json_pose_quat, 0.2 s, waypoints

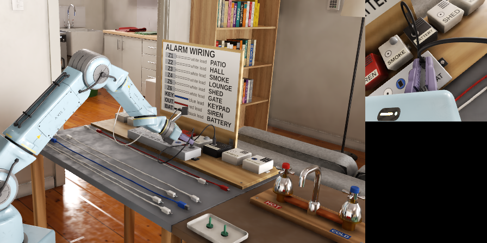R 649 -377 853, 43 -76 -49, -87 -50 0, 11. Base. Camera -759 -726 1344, 93 25 -28, 27 -96 4
{"arm": {"position": [0.649, -0.377, 0.853], "rotation": [0.254, 0.747, -0.433, 0.435], "gripper": 0.011}, "base": [0.000, 0.000, 0.000]}

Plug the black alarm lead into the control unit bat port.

{"arm": {"position": [0.649, -0.377, 0.844], "rotation": [0.253, 0.749, -0.433, 0.433], "gripper": 0.000}}
